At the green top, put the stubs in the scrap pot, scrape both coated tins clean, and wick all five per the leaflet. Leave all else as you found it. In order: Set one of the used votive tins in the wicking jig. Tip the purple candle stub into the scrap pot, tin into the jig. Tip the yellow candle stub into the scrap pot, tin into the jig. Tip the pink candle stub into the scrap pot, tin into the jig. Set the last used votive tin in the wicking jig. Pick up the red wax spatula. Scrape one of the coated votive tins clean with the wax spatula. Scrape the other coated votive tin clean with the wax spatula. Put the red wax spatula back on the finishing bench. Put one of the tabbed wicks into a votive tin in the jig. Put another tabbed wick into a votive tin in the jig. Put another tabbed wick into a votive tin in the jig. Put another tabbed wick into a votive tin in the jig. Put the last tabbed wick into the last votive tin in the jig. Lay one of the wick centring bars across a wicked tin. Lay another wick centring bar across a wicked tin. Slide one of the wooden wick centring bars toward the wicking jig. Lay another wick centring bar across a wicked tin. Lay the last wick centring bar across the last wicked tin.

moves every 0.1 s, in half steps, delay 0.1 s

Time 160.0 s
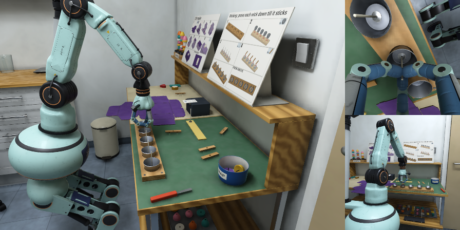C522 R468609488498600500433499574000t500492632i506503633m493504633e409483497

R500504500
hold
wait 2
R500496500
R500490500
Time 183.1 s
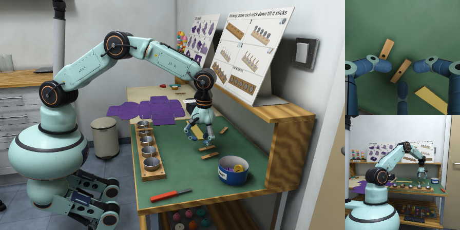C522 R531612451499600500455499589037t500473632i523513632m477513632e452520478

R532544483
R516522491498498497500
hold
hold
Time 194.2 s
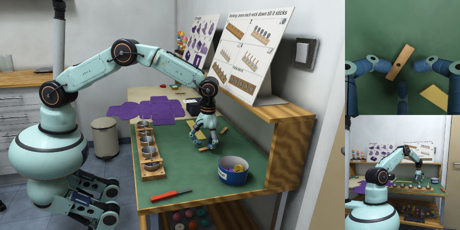C522 R536620462500600500459500591038t500473632i523513633m477513632e456526482

R500500500
R500502500
R500504500
R500508500
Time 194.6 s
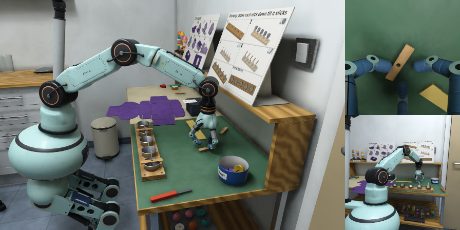C522 R536620462500600500459500591038t500473632i523513633m477513632e456526482

R500512500
R500516500
R500516500
R500516500
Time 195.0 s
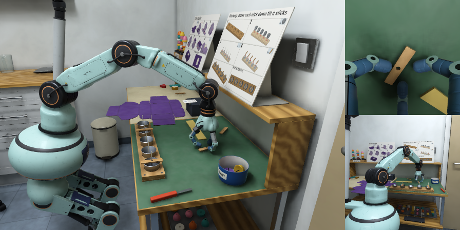C522 R536623462500600500459500591038t500473632i523513633m477513632e457528481

hold
hold
R500500500
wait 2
R500504500
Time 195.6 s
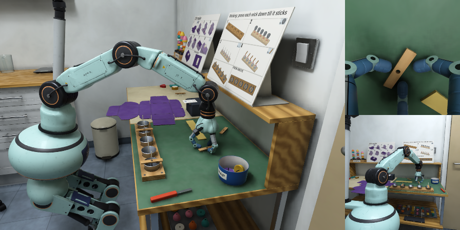C522 R536624462500600500459500591038t500473632i523513633m477513632e457528481

R500508500
R500510500
R500500500
hold
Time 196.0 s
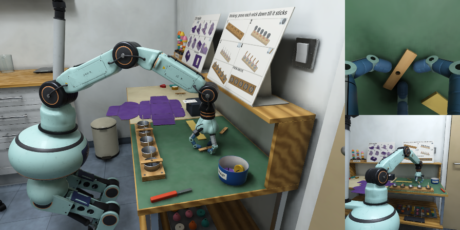C522 R536625462500600500459500591037t500473632i523513632m477513632e458529481

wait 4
Rt500504500i498499500m502499500
Rt500506500i496498500m504498500
hold
Rt500504500i496498500m504498500
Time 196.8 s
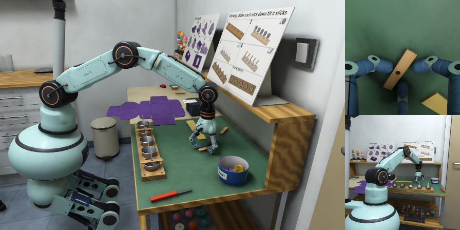C522 R536625462500600500459500591034t500476632i522513632m478513632e458529481

Ri496497500m504497500
Rt500502500i496497500m504497500
Rt500503500i496497500m504497500
R500502500t500498500i496498500m504498500
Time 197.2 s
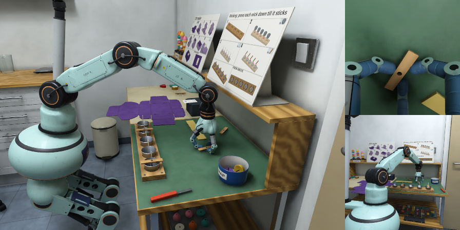C522 R536625462500600500459500591024t500479632i517510633m483510633e458529481

Rt500498500i501500500m504497500
Rt500500499i500499500m500499500
Rt500504498i498498498m501499498
R500504500t500505498i495497497m502498497
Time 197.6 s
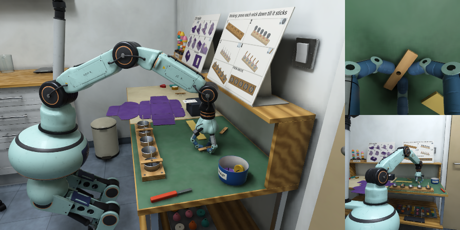C522 R536625462500600500459500591021t500478632i515509632m486508633e458529481

hold
Ri497497499m502498499
R500500500i499498500
Ri500498500
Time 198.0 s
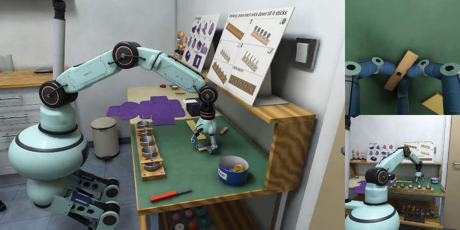C522 R536625462500600500459500591017t500480632i512508631m487508631e458529481

Ri498498498m502498498
hold
hold
R500498500
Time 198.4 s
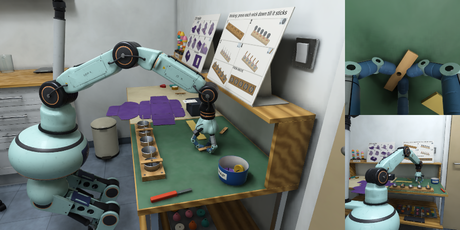C522 R536625462500600500459500591017t500480632i512508631m488508631e458529481

R500492500
R496478498
R488462496
R466446492500504500500
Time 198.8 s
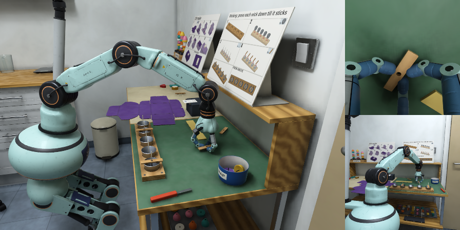C522 R535623462500600500459500591016t500480632i511508631m488508630e457528481

R443436488500508500500
R423428483500510500500
R413430479499510503500i500497499m501498500
R405442478499510503500
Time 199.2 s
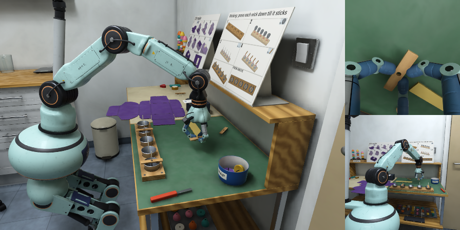C522 R524610460501600500464500593016t500480632i511508631m488508630e447512482

R399460477499510503500
R391476475499510503500
R390492474501510502500i498498499
R393500474501510502500
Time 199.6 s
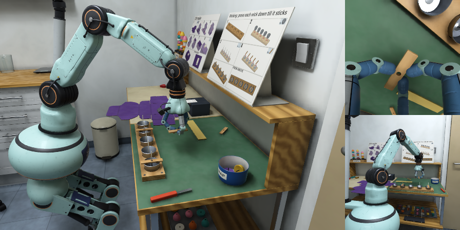C522 R502601454501600500471500596016t500480632i512508631m488508631e431496484

R399502477499510503500
R428502484499508503500
R459502489499504503500
R481502494
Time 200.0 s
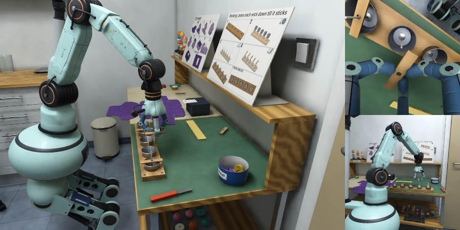C522 R482601450501600500478500597016t500480632i511508631m488508631e419489485

hold
hold
hold
R497504495
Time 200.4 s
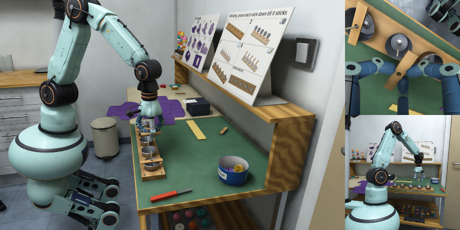C522 R479601449500600500478500598016t500480632i511508631m488508631e418488485

R491506487500502500500
R488510482
R488512482
R492516488
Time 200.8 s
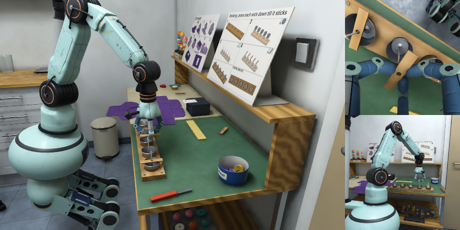C522 R478602447500600500479500598016t500480632i511508631m488508631e419488484

R498518497
R500516500
R500510500
hold
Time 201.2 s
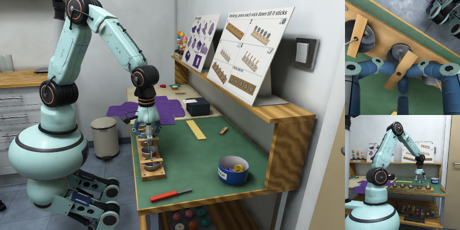C522 R477606445500600500479500598016t500480632i511508631m488508631e420489483

R500502500
hold
hold
R500512500
R500524500
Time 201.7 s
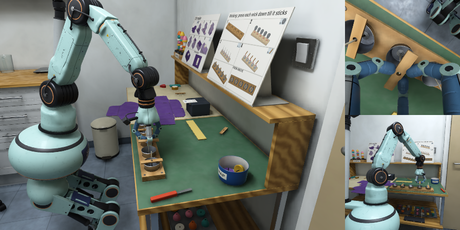C522 R477606445500600500479500598016t500480632i511508631m488508631e420489483

R500532500
R500532500
R498524501
R500514500
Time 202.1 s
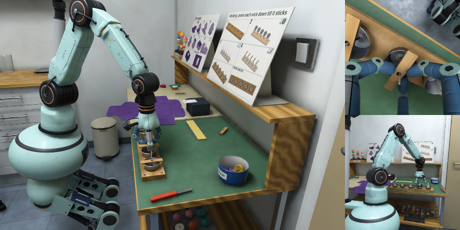C522 R477613445499600500479500598016t500480632i511508631m488508631e423492481

R500506500
hold
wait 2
Rt500502499i500499499m501499499
R500498500t500499500i499500500m501500500
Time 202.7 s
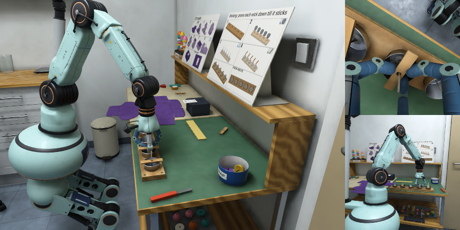C522 R477615445500600500479500598016t500480632i511508631m488508631e424492481

R500492500t500498500i502501500m498501500
R500484500t500496500i504502500m496502500
R500470500t500491500i512506501m488506501
R500458500t500491501i511505501m489505501
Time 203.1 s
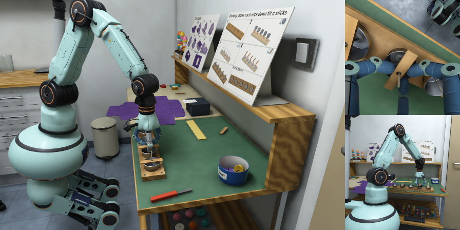C522 R477612445500600500479500598022t500477632i514510631m486510631e423492481

R500448500t500496500
R500444500t500501500i504501501
R500450500
R500464500
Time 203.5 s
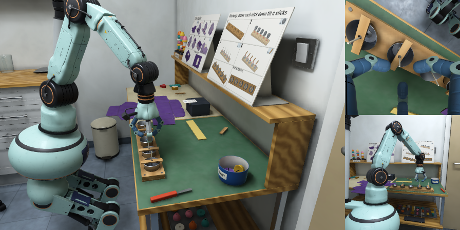C522 R477601445500600500479500598039t500471632i523514632m476514632e418488484

R502480499
hold
hold
hold
hold
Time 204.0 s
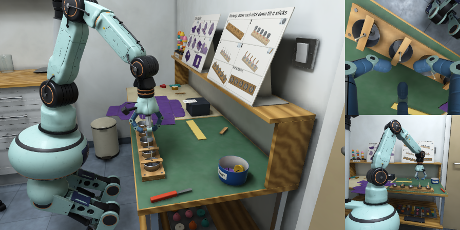C522 R477597445500600500479500598039t500472632i524514632m476514632e416487485

B500504500
B500511500
B499519500
B499525500
B499530500
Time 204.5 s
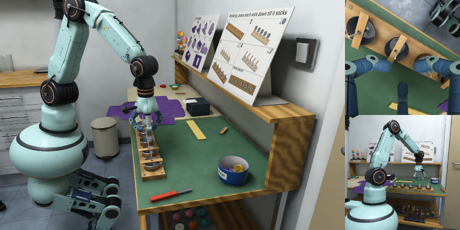C522 R476597449500600500479500598039t500472632i524514632m476514632e415487489

B499532500
B499532499
B499530499
B499525500
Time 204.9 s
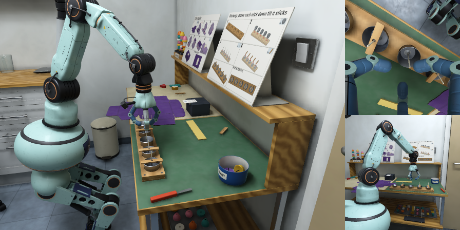C522 R472597462500600500479500598039t500472632i524514632m476514632e412487502

B499520500
B499513500
hold
hold
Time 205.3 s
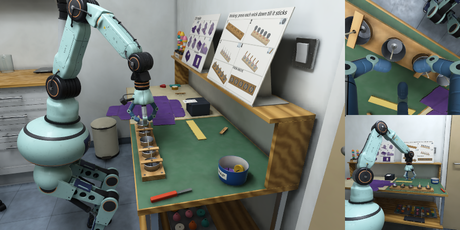C522 R470597471500600500479500598039t500472632i524514632m476514632e409487511

hold
hold
hold
hold
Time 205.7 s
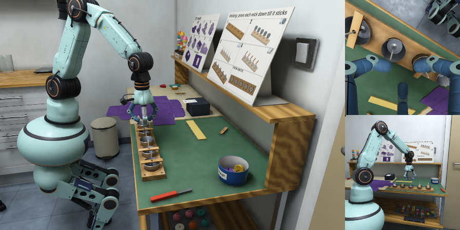C522 R470597471500600500479500598039t500472632i524514632m476514632e409487511

hold
R494500499t500494503i510506509m490505509
R492500498t500490510i510506511m490506511
R489500498t500486512i510506510m491505510
R489500498i506503505m494503505
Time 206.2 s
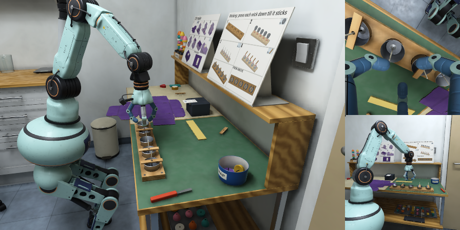C522 R469597471500600500479500598053t500467636i530518639m469518639e409487511

Ri503502502
Rt500498501m498501501
R500500500
Rt500500499
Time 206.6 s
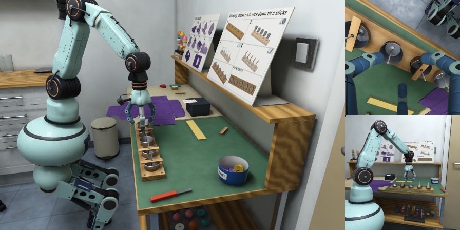C522 R468597471500600500479500598068t500458646i536521644m464521644e408486511

Rt500501500
Rt500508503i497499503m503498503
Rt500530504i490496508m509495508
Rt500550499i481493510m517490510
Rt500563486i480492508m518489508
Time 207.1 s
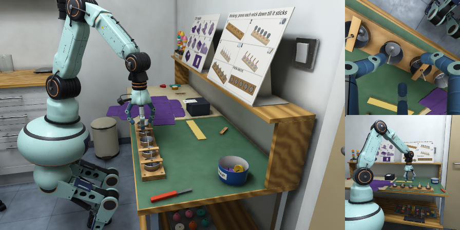C522 R467597471500600500479500598060t500466648i535521648m465520648e408486511

Rt500549482i484494503
Rt500529484i491496500
Rt500508494i494497500m505497500
Rt500497502i495497497m505497497
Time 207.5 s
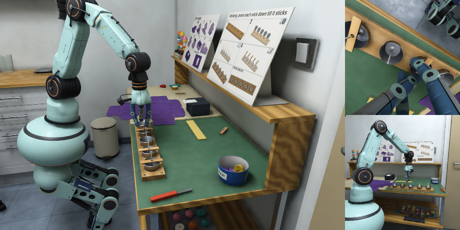C522 R468597471500600500479500598032t500529634i516514655m481510656e408486511

Rt500484511i494494485m507496485
Rt500480511i498495467m504498467
Rt500476510i506500459m499501458
Rt500484506i509504467m493505470
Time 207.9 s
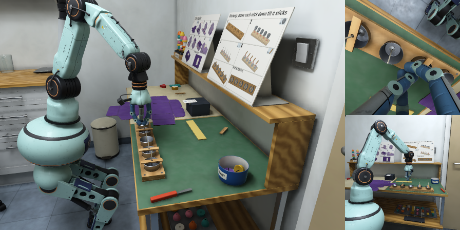C522 R468597471500600500479500598009t500520640i508506642m492504642e408486511

Rt500485507m497505482
Rt500491504i503502495m497503495
Rt500494502i501501497m497502497
Rt500497501m498501497
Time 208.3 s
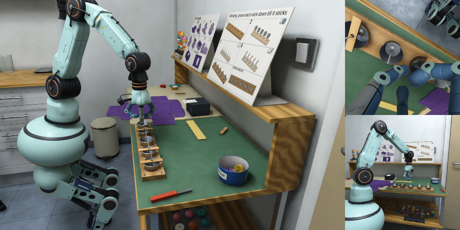C522 R468597471500600500479500598010t500504645i516509610m485508612e408486511

Rt500497501i500500498
Rt500497501
hold
Rt500497501
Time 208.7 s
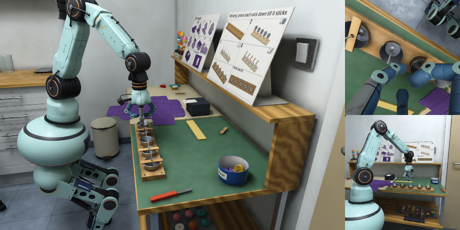C522 R468597471500600500479500598010t500499647i516509608m483509609e408486511

Rt500493503
Rt500493503
Rt500493503
Rt500492503
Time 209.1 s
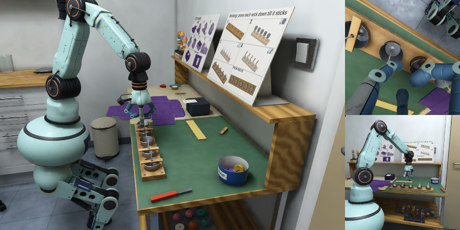C522 R468597471500600500479500598014t500492650i516509608m483509609e408486511

Rt500492503
Rt500492503
Rt500492502
Rt500494502
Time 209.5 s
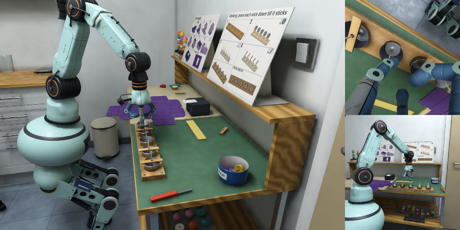C522 R468597471500600500479500598021t500483654i516509608m483509609e408486511

R500498500500502500500t500481502
R503494505500512500500t500481502
R508488509500526500500t500482501
R519482514501544497500t500482499
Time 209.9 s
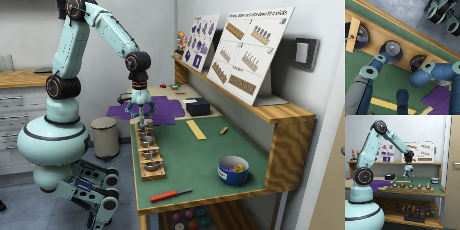C522 R468596471500600500486500599033t500464656i516509608m483509609e408486512

R530480519501562497500t500483498
R538488520503572498500t500483498
R544496518503574498500t500482497
R547498519502574496500t500482496
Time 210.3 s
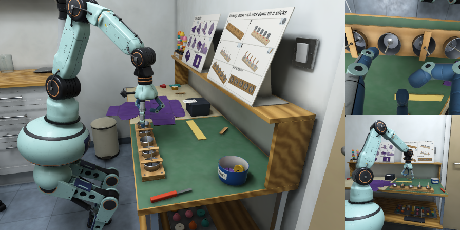C522 R475593475502600501532499595046t500444655i516509608m483509609e408486513

R547498519502574496500t500483495
R548500518503574498500t500484494
R550502517505576497500t500488495
R548502518505576497500
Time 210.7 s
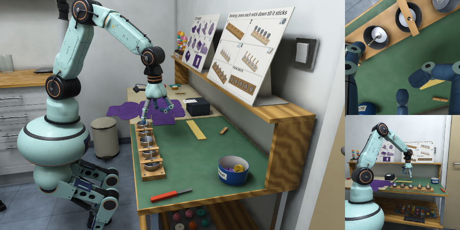C522 R486593479504600501577496563060t500423649i516509608m483509609e413489512

R547500519505574497500
R547500519506574498500
R548500518506576498500
R548500518506576498500
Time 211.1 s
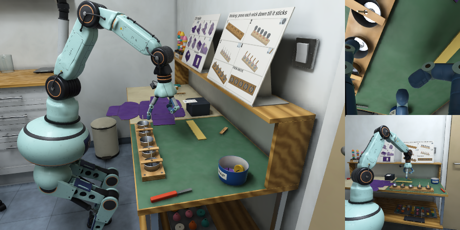C522 R496593483506600502599494512064t500418646i516509608m483509609e419492512

R548500518505574497500
R548500518507574495500
R548500518508574497500
R547502519509574499500
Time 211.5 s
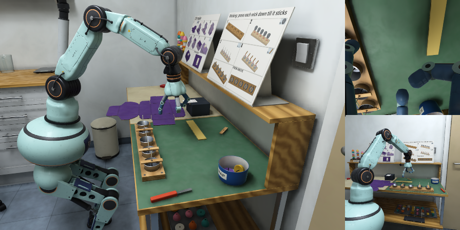C522 R507593487509600502590493457064t500418646i516509608m483509609e424496512

R546504517508576497500
R542512515508574497500
R539522515511574498500
R538530513511574498500
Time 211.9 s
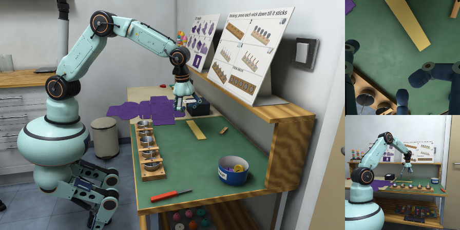C522 R516595491511599502553496415064t500418646i516509608m483509609e430501512

R537534511511574498500
R536536510511574498500
R536536510511576498500
R534536511512574499500
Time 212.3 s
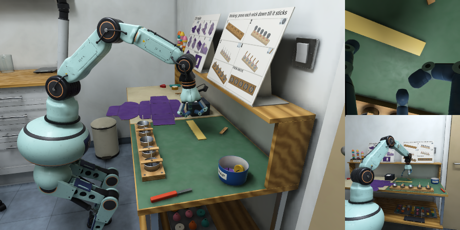C522 R525602493514599503499503400064t500418646i516509608m483509609e437507511

R534536511512574499500
R534536511512574499500
R535536512513574498500
R535536512513574498500
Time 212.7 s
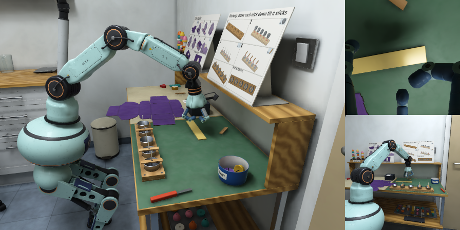C522 R532610495516599504446512416064t500418646i516509608m483509609e443515511

R536536510513574498500
R536536510513570498500
R531534510513566498500
R523526509510552500500
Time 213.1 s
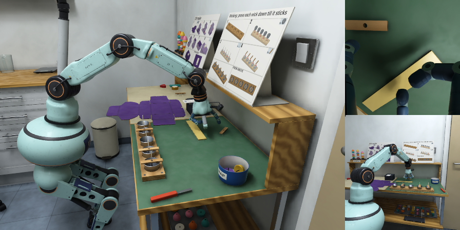C522 R540618498519598504411519458064t500418646i516509608m483509609e448523511

R516516506507534500500
R508508502503516498500
hold
R500498500500500500500
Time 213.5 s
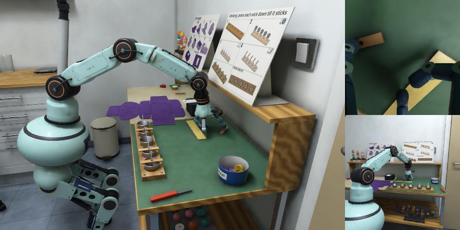C522 R543621499520598504404521479064t500418646i516509608m483509609e451528511

hold
hold
R500504500
R499508498
